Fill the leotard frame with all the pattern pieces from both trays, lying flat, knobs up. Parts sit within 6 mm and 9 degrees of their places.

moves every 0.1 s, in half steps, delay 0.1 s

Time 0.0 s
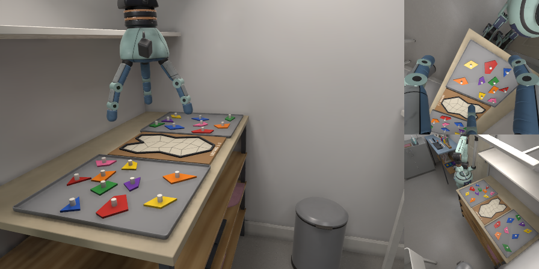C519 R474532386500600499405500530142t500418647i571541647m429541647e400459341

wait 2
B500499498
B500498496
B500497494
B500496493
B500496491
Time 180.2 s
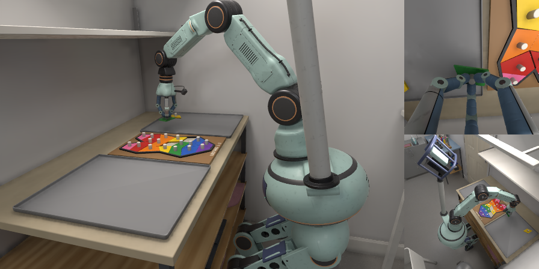C519 R462581552493600500422495438008t500488646i511506645m490505646e526476499

R567506401497494502500
R567508404497492502500
R566510405497494502500
R555514418496496501500
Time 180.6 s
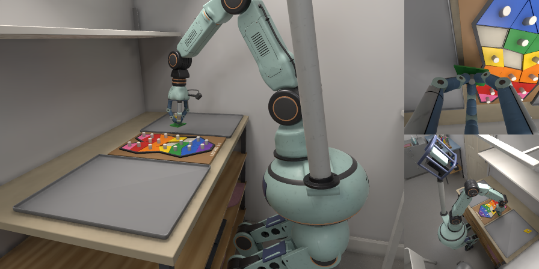C519 R477582530490600498426492434008t500488646i511506645m490505646e539466486

R540518441497496500500
R524526463497496500500
R514532482t500512493i485491491m515490490
R507524492t500510495i488493493m513492492
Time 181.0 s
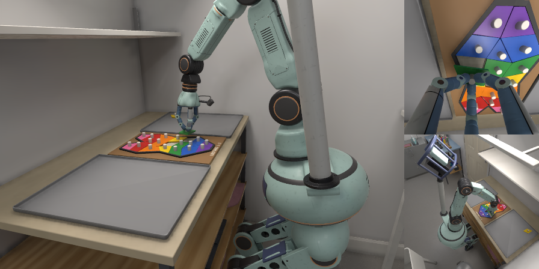C519 R485587518489599497427490432008t500488646i511506645m490505646e542464483

R500512497
R500504500
hold
hold
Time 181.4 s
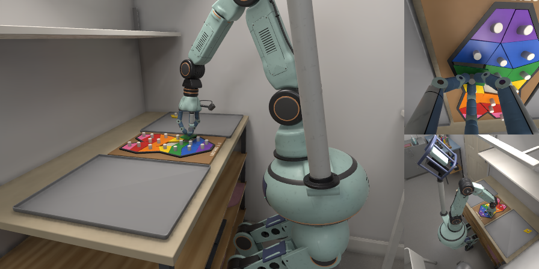C519 R485589517490599496427490432008t500488646i512506645m490505646e541464483

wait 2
R502504499501500502500
R502508499501498502500
R502508499
R503510500
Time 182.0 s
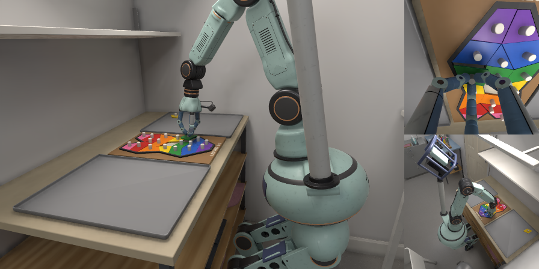C519 R485590517489599497428490431008t500488646i512506645m490505646e540465484

R507506505
R509502508
R508500507502500499500
R504502505502500496500
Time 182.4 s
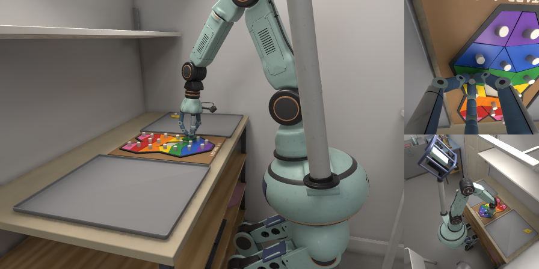C519 R487592518489599497428490431008t500488646i512507646m490506646e540465484

R501504502503500490500t500512494i486491491m514490491
R498506501503500488500t500513493i484489489m516488489
R498508501503500488500t500514493i482488488m518487488
R498508501503500488500t500510494i486491491m514490491
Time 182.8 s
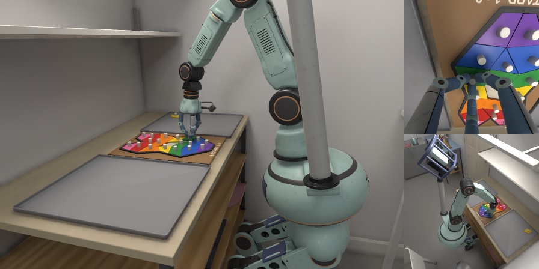C519 R487592519496600499428496431008t500489645i512507645m490506646e537466485

Rt500503498i495497497m505497497
R503500500t500498500i501500500m499500500
R504496499t500496500i503501500m497501500
R502492499t500495500i504502500m496502500
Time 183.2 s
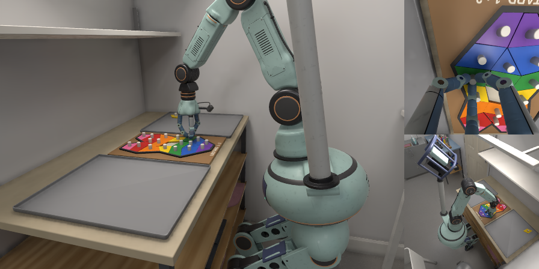C519 R487593519500600500428500431011t500488645i513509646m489508647e537466485

R500478500t500492501i507503500m492503500
R500466500i505502501
R502466499i502500501m496502500
R500474500t500498500
